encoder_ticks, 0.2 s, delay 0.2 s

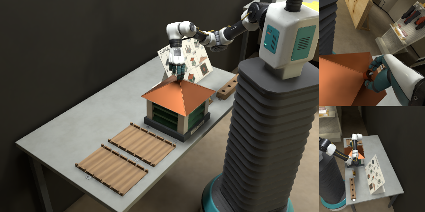R joints 11 43 123 79 -96 -38, 388 -255 287, 1 0 -100, 28 96 0, 39, tips 15 20 125, 24 74 125, 6 74 126, -10 40 66, -21 39 59. Torso joints 458. Base. Camera 1071 1164 1222, -31 -75 -58, -93 37 1
2177,2536,3445,2951,959,1613,39,15,20,125,24,74,125,6,74,126,-10,40,66,-21,39,59,458,0,0,2048

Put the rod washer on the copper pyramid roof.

2225,2592,3475,3021,956,1682,44,15,17,125,24,77,125,6,76,125,-10,40,65,-21,39,59,458,0,0,2048
